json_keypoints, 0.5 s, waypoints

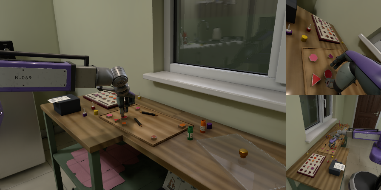R 633 148 45, 1 2 -100, 55 83 3, 37, tips 15 21 122, 24 74 123, 7 73 123, -8 32 78, -18 32 70. Base. Camera 307 -787 429, 40 87 -29, 90 -43 -3
{"arm": {"points": [630.8, 145.2, 165.4, 616.8, 124.1, 44.6, 648.3, 171.8, 46.2], "thumb": [15.3, 21.4, 122.4], "index": [23.9, 73.6, 123.3], "middle": [6.8, 73.5, 123.2], "ring": [-8.4, 31.6, 77.8], "little": [-18.4, 32.1, 70.1]}, "base": [0.0, 0.0, 0.000]}

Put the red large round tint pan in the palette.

{"arm": {"points": [630.0, 145.7, 145.4, 619.6, 130.0, 24.9, 643.5, 166.8, 26.1], "thumb": [15.3, 27.4, 122.4], "index": [23.9, 64.7, 123.4], "middle": [5.8, 67.5, 123.2], "ring": [-8.4, 31.0, 76.9], "little": [-17.9, 32.5, 70.3]}}
